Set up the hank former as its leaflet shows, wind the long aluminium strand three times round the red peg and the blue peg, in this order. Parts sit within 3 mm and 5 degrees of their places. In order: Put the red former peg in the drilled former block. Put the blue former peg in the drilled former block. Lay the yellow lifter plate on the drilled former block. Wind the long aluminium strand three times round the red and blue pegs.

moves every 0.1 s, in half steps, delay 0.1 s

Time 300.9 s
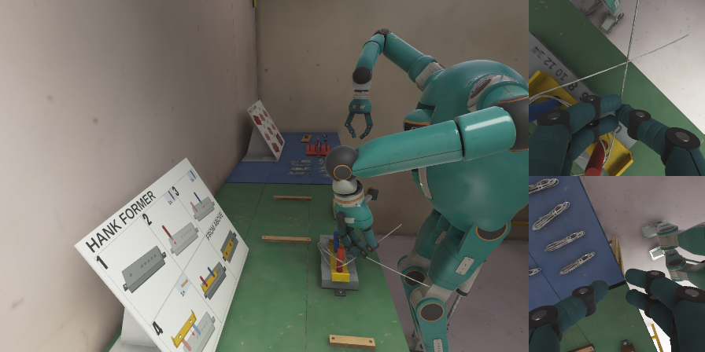C520 R597578585500600499588499452016t500483645i512516647m488516647e632485641 L553606414525595517556500417000t500507645i512496644m488495644e608530389

L493502508501474498500
L492502509503466497500
L491502511503464497500
L491502511503464497500
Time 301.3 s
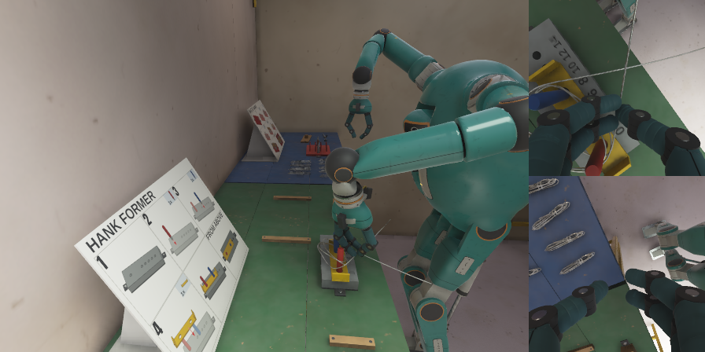C520 R597578585500600499588499452016t500483645i512516647m488516647e632485641 L551607416523595523571500429000t500507645i512496644m488495644e609531389

L491502511504466498500
L491504508504466498500
L491504508505464497500
L489504506505464497500
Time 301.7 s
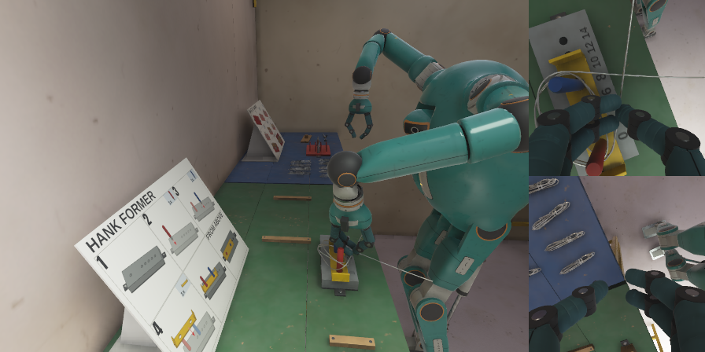C520 R597578585500600499588499452016t500483645i512516647m488516647e632485641 L549607418517594531587500451000t500507645i512496644m488495644e609531389

L490504505505468497500
L495502503504482498500
L496502502502494501500
L499500502
